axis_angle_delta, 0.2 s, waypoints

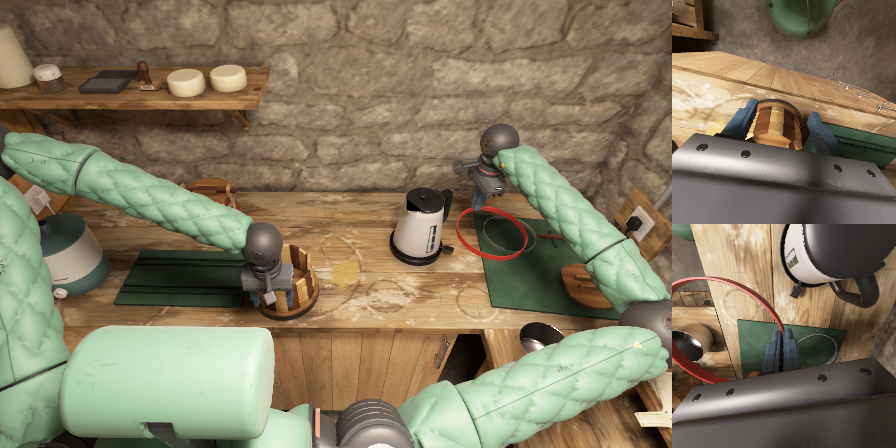R 681 -619 1169, 0 0 -100, 99 16 0, 2. L 437 -50 1100, 0 0 -100, 5 100 0, 70. Base. Camera -91 -176 1873, 71 -4 -70, -5 -100 0

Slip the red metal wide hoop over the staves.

right position: 0.2 7.1 0.0; rotation: 0.03 0.04 -1.00 1.5; gripper: 0.0
left position: 0.0 0.0 0.0
